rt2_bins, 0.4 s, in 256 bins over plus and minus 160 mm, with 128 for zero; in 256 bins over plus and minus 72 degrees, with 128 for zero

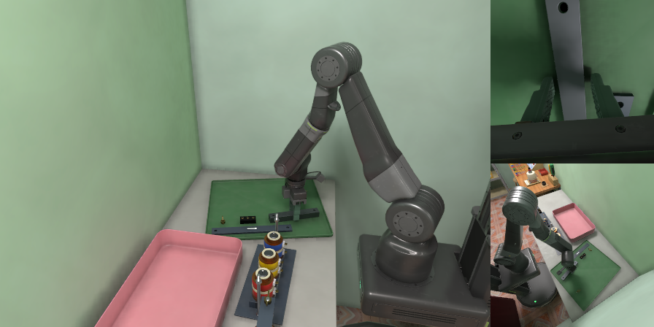R 388 -229 26, 0 0 -100, -38 92 0, 41. Base. Camera 313 818 795, 21 -86 -48, -97 -22 -3

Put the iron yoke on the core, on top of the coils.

0 128 128 126 128 128 128 252 128 128 128
